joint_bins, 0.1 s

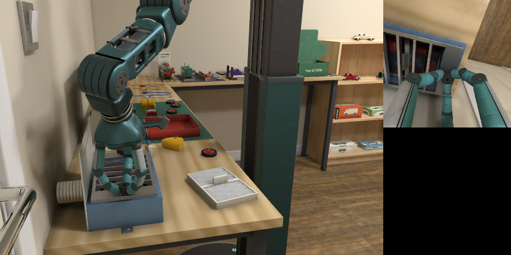R joints -61 48 22 -12 -108 -18, 313 376 84, -1 0 -100, 18 98 0, 17, tips 0 -16 151, 15 8 151, -15 9 152. Torso joints 809. Base. Camera 251 997 401, -12 -95 -30, -99 12 0

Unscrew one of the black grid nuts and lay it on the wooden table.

124 119 146 107 134 87 58 128 128 128 128 128 128 128 128 128 128 128 128 128
